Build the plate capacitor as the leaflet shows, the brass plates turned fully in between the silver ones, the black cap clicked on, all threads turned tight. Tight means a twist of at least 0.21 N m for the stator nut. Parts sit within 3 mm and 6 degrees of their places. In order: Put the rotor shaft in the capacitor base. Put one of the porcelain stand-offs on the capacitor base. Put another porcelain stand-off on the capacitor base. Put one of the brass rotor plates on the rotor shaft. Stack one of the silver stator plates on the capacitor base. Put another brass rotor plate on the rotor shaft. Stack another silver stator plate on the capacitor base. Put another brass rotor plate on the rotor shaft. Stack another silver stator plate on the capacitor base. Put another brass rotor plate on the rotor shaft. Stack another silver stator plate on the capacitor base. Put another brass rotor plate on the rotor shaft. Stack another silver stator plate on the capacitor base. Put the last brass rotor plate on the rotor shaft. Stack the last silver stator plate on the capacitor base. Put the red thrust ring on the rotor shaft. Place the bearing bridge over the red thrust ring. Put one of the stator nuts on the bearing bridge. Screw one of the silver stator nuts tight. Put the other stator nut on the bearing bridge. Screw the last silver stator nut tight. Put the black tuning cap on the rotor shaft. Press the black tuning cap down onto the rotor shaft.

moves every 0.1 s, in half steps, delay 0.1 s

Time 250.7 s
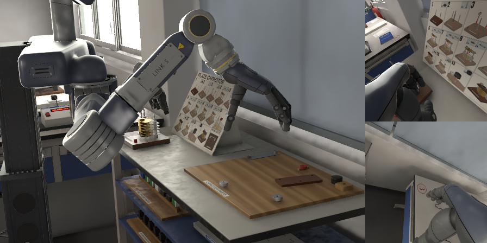C514 R532578533500600500600500495096t515488623i521606624m504606625r487607622l472604602e450576510 L479631797533595502502501400018t517476607i517430607m506456574r490460566l479461559e413633734

L572514424500530500500e516510487
L572516424498530499500
L574516425498530499500
L574518425500530500500
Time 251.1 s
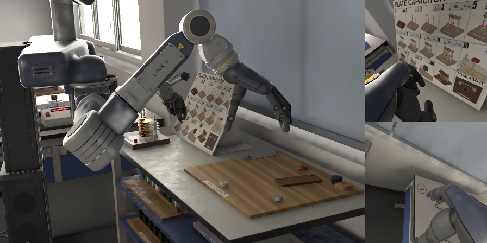C514 R532578533500600500600500495096t515488623i521606624m504606625r487607622l472604602e450576510 L495634779532595494479501402018t517476607i517430607m506456574r490460566l479461559e417635731

L572520424500530500500
L572522424500530500500e520500498
L572524424500530500500
L573526427500530500500
